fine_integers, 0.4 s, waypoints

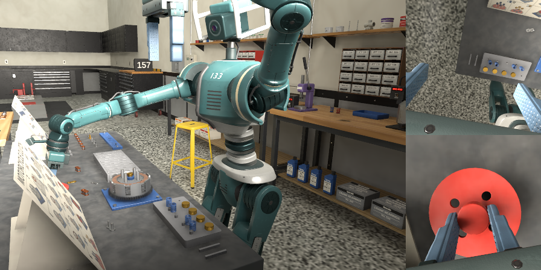R 649 -153 930, 26 1 -97, 3 -100 0, 37. L 435 408 1360, 0 0 -100, 0 -100 0, 110. Base. Camera 655 997 1355, -45 -86 -23, -89 46 1
64871,-15313,93034,-31109,-432,-4135,3692,43513,40797,136033,31415,2,-10,11000,0,0,0

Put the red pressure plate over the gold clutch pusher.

53491,-9191,100182,-31126,-304,-4191,0,43468,40795,136053,31419,5,-5,11000,-7,0,0
